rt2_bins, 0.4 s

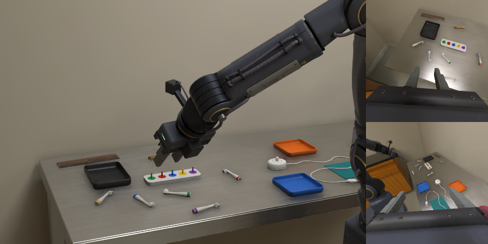R 349 -82 298, 23 86 -45, 94 -32 -13, 110. L 279 588 163, 65 15 -75, 23 -97 0, 36. Camera -788 971 610, 89 -35 -31, -36 -93 1

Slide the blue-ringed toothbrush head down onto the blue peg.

0 129 128 128 128 128 128 0 183 134 94 126 132 133 172
